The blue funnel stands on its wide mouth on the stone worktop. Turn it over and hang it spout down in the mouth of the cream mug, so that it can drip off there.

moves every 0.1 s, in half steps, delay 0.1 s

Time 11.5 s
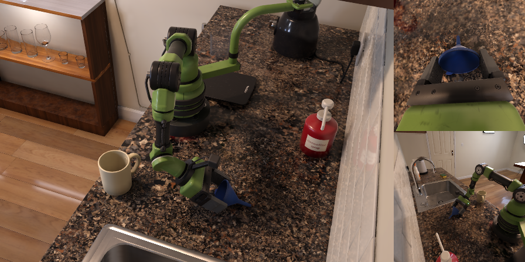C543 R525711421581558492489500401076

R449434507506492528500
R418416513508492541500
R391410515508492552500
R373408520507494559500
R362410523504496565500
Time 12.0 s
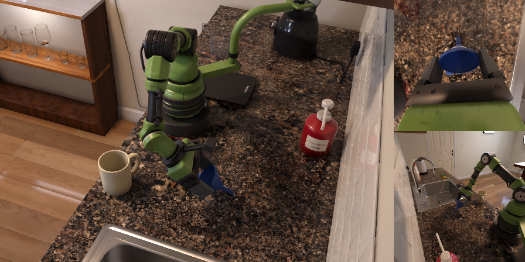C543 R510696423564577498494503400076

R356412526504498568500
R352414527502500571500
R348418529500500572500
R345422532500502572500
R345436532502502574500
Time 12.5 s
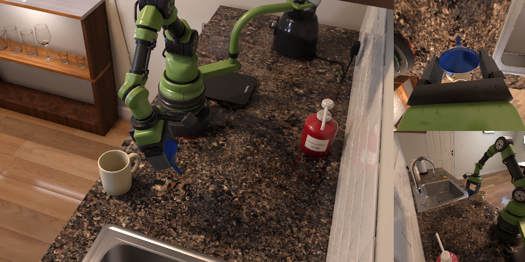C543 R482680428524597499494501400076

R347452533503502575500
R361472530504502568500
R389488524504500554500
R424498516504500537500
hold
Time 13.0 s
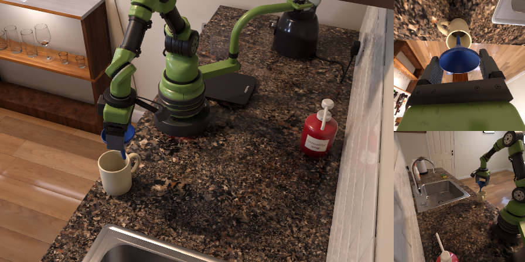C543 R457674433484599501493500400076

hold
R493502502
hold
hold
hold
R500514500
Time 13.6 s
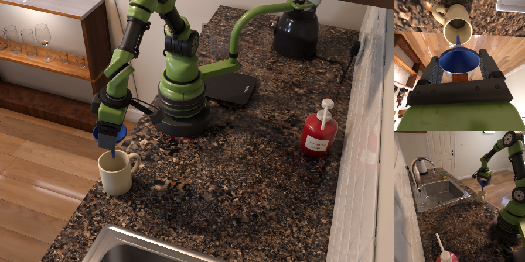C543 R455674434480598502493500400076

R499534501
R499568501
R499596501
R500604500
R500594500
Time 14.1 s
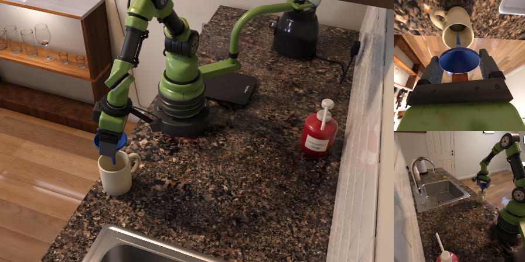C543 R455684434479598502493500400076

R501568499
R500544500
hold
R500510500
hold
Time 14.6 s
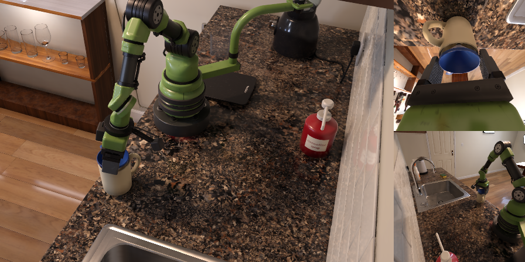C543 R455696434480598502493500400076

hold
hold
R500500500500500500518
R501496501499500499500
R504484501497500500500
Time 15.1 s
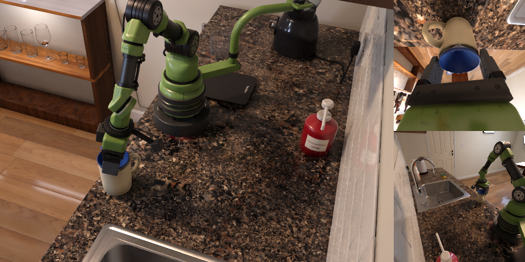C543 R455696434480598502493500400094

R506466503494500500500
R507432504487500505500
R509400508480500506500
R509376514476498510500
R507372518476496510500
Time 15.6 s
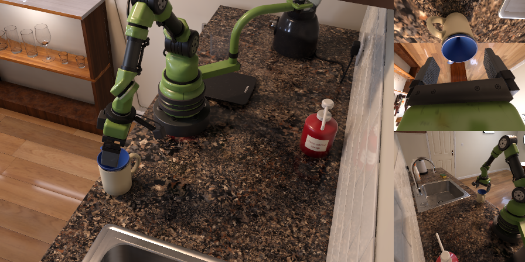C543 R456682435477597493493491401094

R502400510483494509500
R496438499490494504500
R494472492
R496488493500498500500
hold
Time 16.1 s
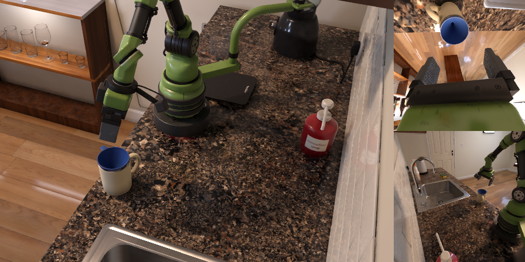C543 R456670435474595485497483401094

hold
hold
hold
hold
hold
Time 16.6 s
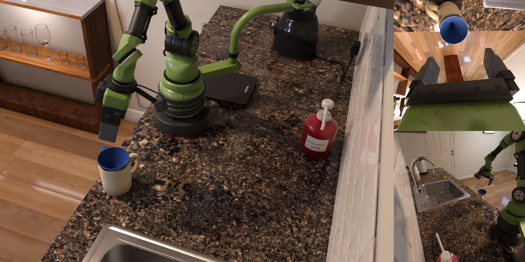C543 R456669435474595485497484401094

hold
hold
hold
hold
hold
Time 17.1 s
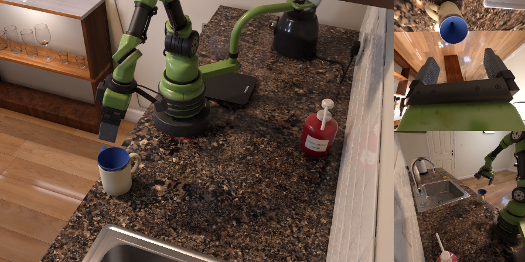C543 R456669435474595485497484401094

done
